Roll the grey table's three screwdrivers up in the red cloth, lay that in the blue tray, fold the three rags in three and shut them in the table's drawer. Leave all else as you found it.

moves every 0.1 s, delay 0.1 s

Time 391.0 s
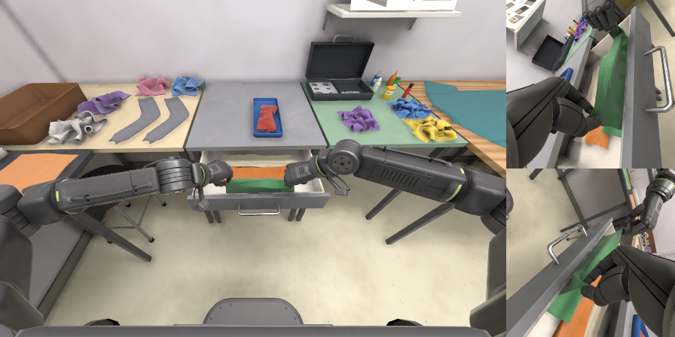C549 R530619336500593538401504489000t512534603i515545604m505538552r491536547l482535543e611564281 L476616335500596528424518437000t513466603i514453604m505462553r491464547l482465543e388570281 E500549

R500516504 L499518503
R500515506 L500517507
R500514509 L500516510
R500513511 L500515515
R500512514 L500515517
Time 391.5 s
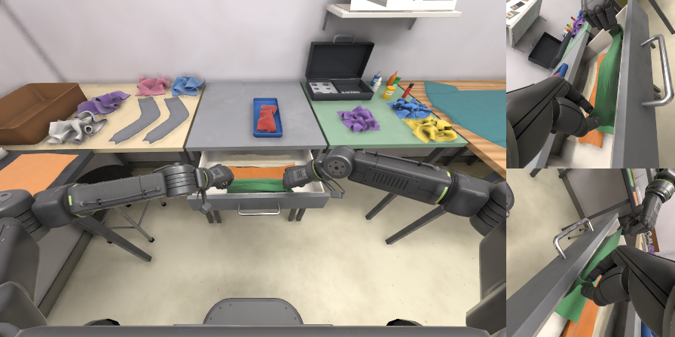C549 R530626339500593537401504489000t512534603i515545604m505538552r491536547l482535543e610567282 L476623338500596527424518437000t513466603i514453604m505462553r491464547l482465543e390573282 E500549

R500511515 L499514519
R500511515 L499514518
R500511516 L499513518
R500510516 L499513518
R500509517 L500512519
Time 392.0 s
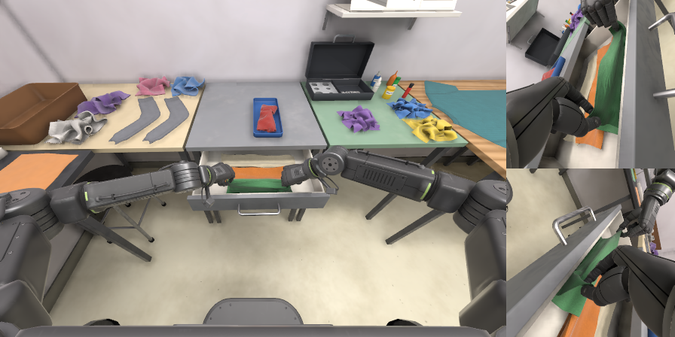C549 R530631345500593537401504489000t512534603i515545604m505538552r491536547l482535543e606570285 L476629346500596527424518437000t513466603i514453604m505462553r491464547l482465543e393576284 E500549

R499509517 L500511519
R500508516 L500509519
R499507516 L500508518e510499510
R500505515 L499507517e510498510
R500504515 L500506517
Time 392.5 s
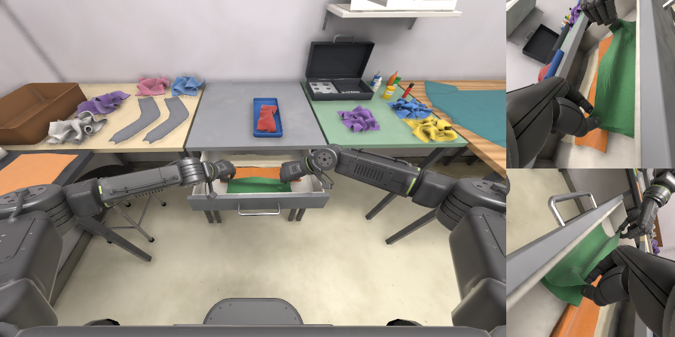C549 R530634352500593537401504489000t512534603i515545604m505538552r491536547l482535543e602573288 L476633354500596527424518437000t513466603i514453604m505462553r491464547l482465543e397577287 E500549

R500503514 L499505517
R500503513 L500504515
R500502509 L500502511
hold
hold
